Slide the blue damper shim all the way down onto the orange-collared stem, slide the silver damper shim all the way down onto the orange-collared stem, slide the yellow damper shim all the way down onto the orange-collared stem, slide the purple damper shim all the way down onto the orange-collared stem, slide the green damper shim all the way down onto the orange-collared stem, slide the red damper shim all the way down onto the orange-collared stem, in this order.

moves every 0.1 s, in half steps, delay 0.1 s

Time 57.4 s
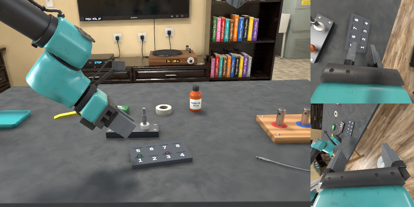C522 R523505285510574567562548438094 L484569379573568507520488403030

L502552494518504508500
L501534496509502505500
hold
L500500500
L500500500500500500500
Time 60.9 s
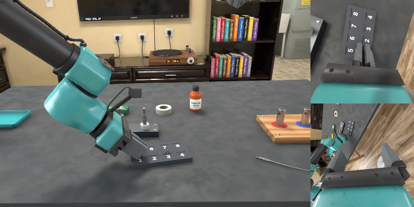C522 R523505285510574567562548438094 L490582378570571512517500402002

hold
hold
L500492500
L500482500
L500460500499500497500
L499442502493498496500
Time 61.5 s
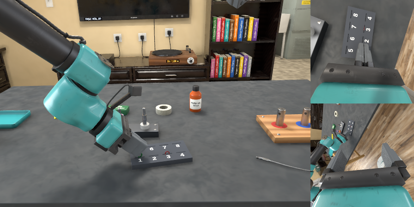C522 R523505285510574567562548438094 L490580378570571512517500402000

L496430507482496492500
L494430513472492489500
L491434520469490486500
L490444524469492486500
L487452527469492486500
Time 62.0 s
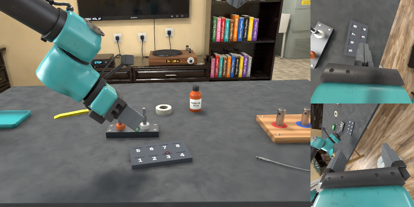C522 R523505285510574567562548438094 L488562382576565502522477405000

L486456531470490484500
L484466537468490483500
L484476537467492485500
L481486538467490485500
L481492538470490484500
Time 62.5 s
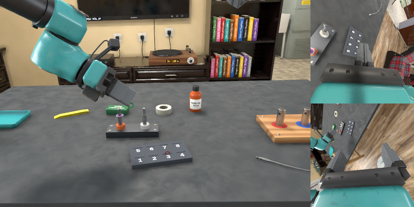C522 R523505285510574567562548438094 L484552391585553491525447419000

L482498542470490484500
L482500542469492486500
L480504542467492485500
L480506542468490483500
L481510540470490484500
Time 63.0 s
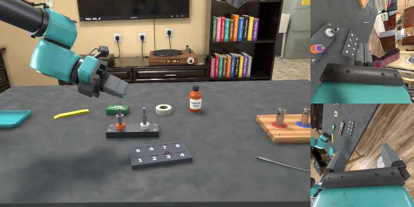C522 R523505285510574567562548438094 L478552402592536486522422441000

L483514539469490486500
L484518537469490486500
L483522532469490486500
L484524529470490484500
L487526527468490483500
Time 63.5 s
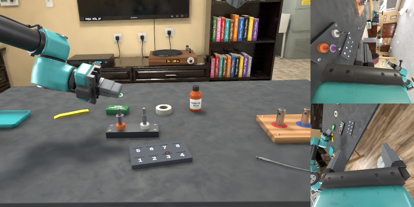C522 R523505285510574567562548438094 L474556412597519487514406469000

L491526520467490485500
L492526516469490486500
L494528511475492487500
L496530507480494489500
L497524503487496494500
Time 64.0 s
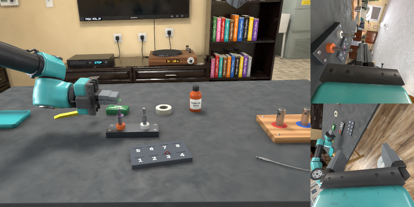C522 R523505285510574567562548438094 L472563416600503492503400496000

L500518500
L500510500
L500510500
L500506500
hold
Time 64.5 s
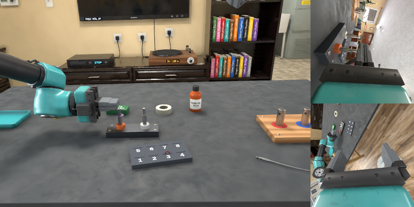C522 R523505285510574567562548438094 L471567417600501493501400500000

hold
L500502500
L500504500
L500506500
hold
L500504500
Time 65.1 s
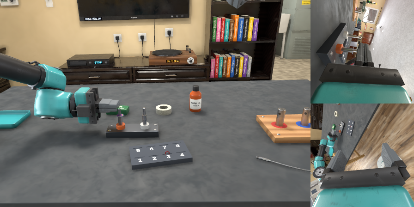C522 R523505285510574567562548438094 L471568417600501493501400500000

hold
L500504500
L500506500
L500508500
L500506500
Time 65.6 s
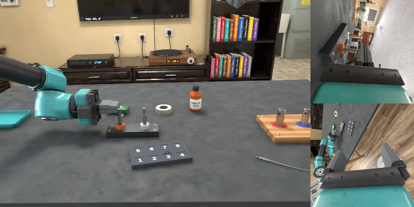C522 R523505285510574567562548438094 L471569416600501493501400500000

hold
L500502500
hold
hold
hold
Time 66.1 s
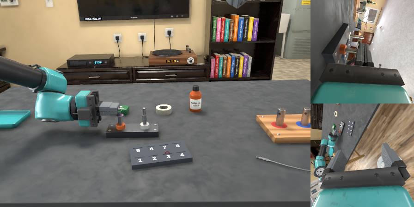C522 R523505285510574567562548438094 L471570416600501493501400500000

L500500500500500500510
L500500500500500500507
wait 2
L497500501
L494500500
L492496499
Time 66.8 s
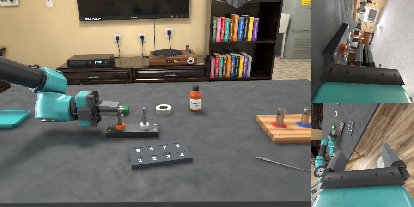C522 R523505285510574567562548438094 L471570417600501493501400500004

L496492501
L498490499
L499490497
L501488498500500500508
L500490500
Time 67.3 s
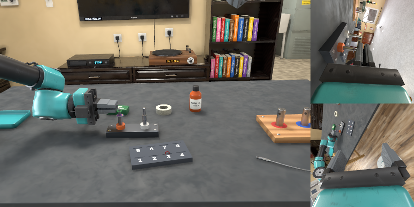C522 R523505285510574567562548438094 L470568416600501493501400500004

L500488500
L501490498
L507494498
L509498499
L506502500
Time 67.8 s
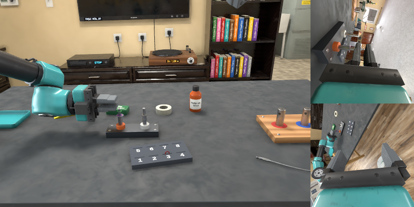C522 R523505285510574567562548438094 L471566416600501493501400500012

L502506501
L500510500
L500510500
L500510500
L500510500
